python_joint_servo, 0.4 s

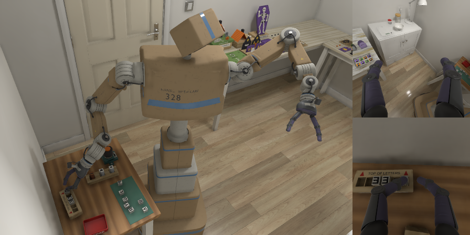R joints -22 36 -11 98 41 -60 146, 268 -590 53, 31 -66 -69, -91 -40 -3, 20, tips 0 -16 144, 0 21 147. L joints 40 127 -55 125 -3 17 -155, 376 469 455, 81 -32 -50, -23 -95 23, 126, tips 0 75 146, 0 -74 147. Torso joints 626. Base. Camera 1097 -245 1229, -73 15 -66, 14 99 7
right.servo_j([-0.384, 0.622, -0.195, 1.711, 0.720, -1.044, 2.553])
right.gripper.move(0.020)
right.move_thumb(0.000, -0.016, 0.144)
right.move_index(0.000, 0.021, 0.147)
left.servo_j([0.691, 2.210, -0.951, 2.179, -0.060, 0.305, -2.697])
left.gripper.move(0.126)
left.move_thumb(0.000, 0.075, 0.146)
left.move_index(0.000, -0.074, 0.147)
torso.move(0.626)
base.move(0.000, 0.000, 0.000)

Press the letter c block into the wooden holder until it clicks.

right.servo_j([-0.391, 0.637, -0.195, 1.750, 0.731, -1.102, 2.518])
right.gripper.move(0.038)
right.move_thumb(0.000, -0.032, 0.148)
right.move_index(0.000, 0.024, 0.147)
left.servo_j([0.690, 2.211, -0.948, 2.178, -0.061, 0.307, -2.695])
torso.move(0.625)
